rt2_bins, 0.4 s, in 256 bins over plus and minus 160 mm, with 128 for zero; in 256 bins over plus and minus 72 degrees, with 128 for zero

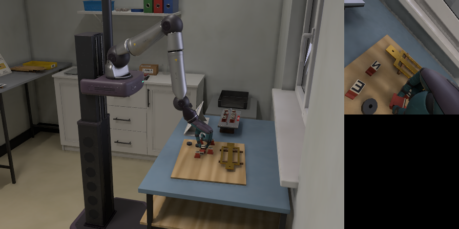R 532 -126 40, 1 -8 -100, 100 8 0, 6, tips 15 31 124, 16 61 125, 7 43 69, -10 40 61, -21 40 56. Base. Camera 750 -1660 750, -22 91 -34, 97 24 1

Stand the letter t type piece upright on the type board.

0 108 125 138 97 125 128 255 128 124 129 127 132 129 128 128 124 128 128 126 128 129 126 128 128 128
